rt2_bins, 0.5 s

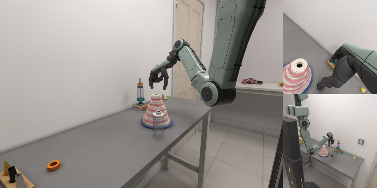R 480 -108 194, 0 7 -100, 97 22 2, 41, tips 20 15 149, 19 98 150, 8 52 89, -13 48 80. Camera -10 541 329, 68 -70 -22, -72 -70 -3

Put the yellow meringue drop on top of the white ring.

0 165 58 110 140 131 59 165 128 128 128 128 128 128 128 128 128 128 128 128
